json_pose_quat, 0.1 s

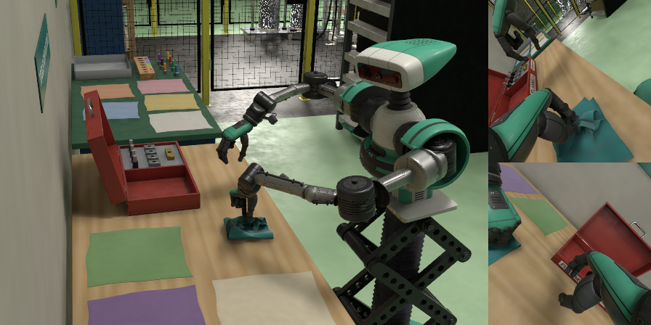R 495 -282 148, 9 0 -100, 98 16 9, 40, tips 15 19 124, 24 74 126, 6 74 125, -10 40 66, -22 39 59. L 502 -64 40, -1 -1 -100, 9 100 -1, 0, tips 15 -34 124, 24 -47 125, 6 -48 125, -10 -43 56, -22 -42 51. Base. Camera 978 1469 951, -26 -87 -41, -96 28 2
{"right": {"position": [0.495, -0.282, 0.148], "rotation": [0.035, 0.648, 0.760, 0.027], "gripper": 0.040, "thumb": [0.015, 0.019, 0.124], "index": [0.024, 0.074, 0.126], "middle": [0.006, 0.074, 0.125], "ring": [-0.010, 0.040, 0.066], "little": [-0.022, 0.039, 0.059]}, "left": {"position": [0.502, -0.064, 0.040], "rotation": [0.004, -0.043, -0.999, 0.003], "gripper": 0.000, "thumb": [0.015, -0.034, 0.124], "index": [0.024, -0.047, 0.125], "middle": [0.006, -0.048, 0.125], "ring": [-0.010, -0.043, 0.056], "little": [-0.022, -0.042, 0.051]}, "base": [0.000, 0.000, 0.000]}

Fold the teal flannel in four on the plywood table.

{"right": {"position": [0.495, -0.281, 0.148], "index": [0.024, 0.075, 0.126], "middle": [0.006, 0.075, 0.125], "little": [-0.021, 0.040, 0.058]}, "left": {"position": [0.502, -0.067, 0.029], "rotation": [0.000, -0.043, -0.999, 0.003], "thumb": [0.020, -0.069, 0.108], "index": [0.017, -0.031, 0.117], "middle": [0.004, -0.032, 0.115], "little": [-0.021, -0.042, 0.051]}}
